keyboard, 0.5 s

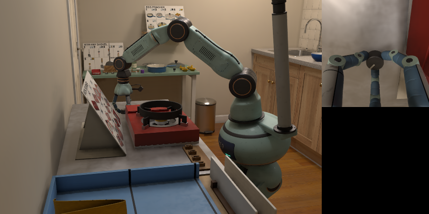R -192 500 1591, 0 100 0, -42 0 -91, 30, tips 0 -23 146, 19 11 146, -21 11 146. Base. Camera 535, 0 29 96, 100 0 0

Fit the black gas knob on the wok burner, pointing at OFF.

> d65 r76 s20 e15 x15
